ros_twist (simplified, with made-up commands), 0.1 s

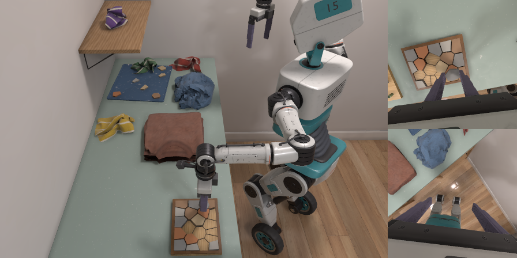R 369 -29 374, 0 0 -100, 0 -100 0, 128. L 48 680 79, 0 0 -100, 67 -74 0, 44. Base. Camera -406 1189 1060, 53 -53 -67, -71 -71 0

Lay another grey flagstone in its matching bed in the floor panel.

right_twist: {linear: {x: 0.000, y: 0.000, z: 0.000}, angular: {x: 0.00, y: 0.00, z: 0.00}}
right_gripper: {position: 0.128}
left_twist: {linear: {x: -0.031, y: 0.038, z: -0.010}, angular: {x: 0.00, y: 0.00, z: 1.45}}
left_gripper: {position: 0.034}
cmd_vel: {linear: {x: 0.000, y: 0.000}, angular: {z: 0.00}}
